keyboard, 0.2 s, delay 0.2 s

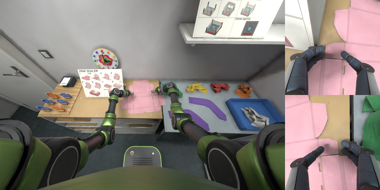R 152 856 600, -14 90 41, 99 12 7, 43, tips 0 -31 145, 12 30 147, -12 30 147. L -150 849 562, 5 88 47, 99 -12 11, 44, tips 0 31 146, 12 -30 147, -12 -30 147. Base. Camera 1686, 0 83 55, 100 0 0

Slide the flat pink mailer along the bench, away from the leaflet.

R> a2 s9 j1 L> d2 f3 s7
